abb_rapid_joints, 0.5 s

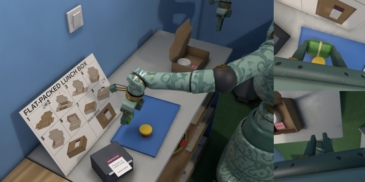R joints 79 59 -72 118 120 -100 89, 429 -219 141, 0 24 -97, -2 -97 -24, 19. L joints 94 68 -100 59 116 -74 19, 535 607 100, 25 4 -97, 14 -99 -1, 59. Torso joints 315. Base. Camera 60 1347 971, 38 -66 -64, -87 -50 0
T_ROB_R: MoveAbsJ [78.5,58.9,-72.5,117.8,120.0,-100.4,89.3], vmax, fine, tool0;
T_ROB_R: g_MoveTo 19.3;
T_ROB_L: MoveAbsJ [94.1,68.4,-99.9,59.2,116.4,-74.5,19.3], vmax, fine, tool0;
T_ROB_L: g_MoveTo 59.2;
Set_torso [315.0];
Set_base [0.0,0.0,0.0];

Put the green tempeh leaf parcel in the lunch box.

T_ROB_R: MoveAbsJ [78.5,58.9,-72.5,117.8,119.9,-100.4,89.3], vmax, fine, tool0;
T_ROB_L: MoveAbsJ [99.0,73.7,-101.5,94.0,104.8,-79.2,50.8], vmax, fine, tool0;
T_ROB_L: g_MoveTo 53.3;
